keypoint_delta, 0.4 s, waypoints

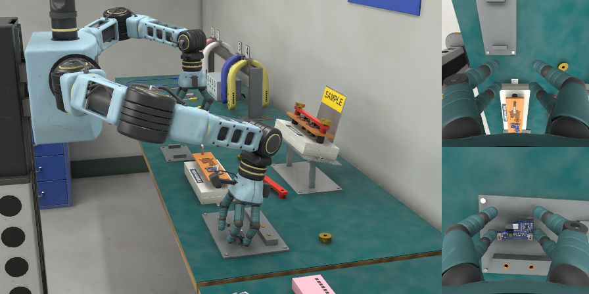R 27 603 1226, -27 96 -8, -30 0 95, 46, tips 18 -31 131, 19 31 131, -19 34 132, -19 -36 131. L -88 486 1811, 0 100 0, 97 0 23, 42, tips 19 29 131, 19 -29 131, -19 -29 131, -19 29 131. Base. Camera 1436, 0 31 95, 100 0 0

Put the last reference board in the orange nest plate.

R455503494557508521566509514t500500500i500500500m500496499r500506499 L499500500505499501496499499t500500500i500500500m500500500r500500500 B500500500
